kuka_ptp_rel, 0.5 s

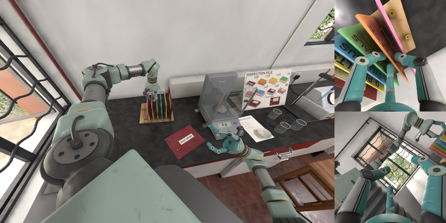R joints 43 7 -54 53 -56 104 -136, 447 97 1100, -38 79 48, -21 43 -88, 69, tips 0 -8 147, 52 29 147, -52 29 147. L joints 83 70 -91 79 -130 100 118, 478 571 1027, 1 14 -99, -75 65 9, 23, tips 0 20 146, 17 -10 147, -17 -10 147. Torso joints 494. Base. Head 43 45. Camera 86 59 1531, 51 48 -71, 68 -73 0

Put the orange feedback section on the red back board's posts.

R: PTP_REL {A1 0.25, A2 0.27, A3 -0.02, A4 0.32, A5 -0.09, A6 -0.30, A7 0.41}
R: GRIP(69.1)
L: GRIP(9.2)
L: SET_thumb({thumb_x 0.0, thumb_y -8.3, thumb_z 0.0})
L: SET_index({index_x -7.9, index_y 4.1, index_z 0.1})
L: SET_middle({middle_x 7.4, middle_y 4.2, middle_z 0.0})
